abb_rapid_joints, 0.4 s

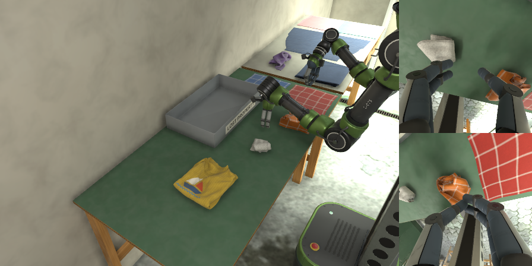R joints 20 3 116 57 -111 110, 464 -233 194, 6 19 -98, -25 -95 -20, 0, tips 0 -5 144, 12 3 146, -12 4 146. L joints -10 9 98 35 -88 120, 530 82 115, 0 0 -100, 26 -97 0, 46, tips 0 32 146, 12 -31 147, -12 -31 147. Torso joints 698. Base. Camera 53 1208 1004, 49 -61 -62, -80 -59 -4
T_ROB_R: MoveAbsJ [20.1,2.6,115.9,57.0,-110.7,110.4], vmax, fine, tool0;
T_ROB_R: g_MoveTo 0.0;
T_ROB_R: Set_thumb [0.0,-4.6,144.5];
T_ROB_R: Set_index [11.5,3.4,146.4];
T_ROB_R: Set_middle [-11.5,4.2,145.7];
T_ROB_L: MoveAbsJ [-10.0,9.2,97.9,35.4,-88.0,119.8], vmax, fine, tool0;
T_ROB_L: g_MoveTo 46.0;
T_ROB_L: Set_thumb [0.0,32.2,146.0];
T_ROB_L: Set_index [11.5,-30.9,146.5];
T_ROB_L: Set_middle [-11.5,-31.0,146.6];
Set_torso [697.6];
Set_base [0.0,0.0,0.0];

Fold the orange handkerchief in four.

T_ROB_R: MoveAbsJ [19.8,2.6,116.1,56.9,-110.6,110.6], vmax, fine, tool0;
T_ROB_R: Set_thumb [0.0,-3.7,144.2];
T_ROB_R: Set_index [11.5,2.2,145.9];
T_ROB_R: Set_middle [-11.5,3.6,145.0];
T_ROB_L: MoveAbsJ [-9.8,9.2,98.0,35.5,-88.1,119.6], vmax, fine, tool0;
T_ROB_L: g_MoveTo 45.9;
T_ROB_L: Set_thumb [0.0,32.7,145.9];
T_ROB_L: Set_index [11.5,-31.8,146.2];
T_ROB_L: Set_middle [-11.5,-30.6,146.5];
Set_base [-0.1,-101.3,-0.1];
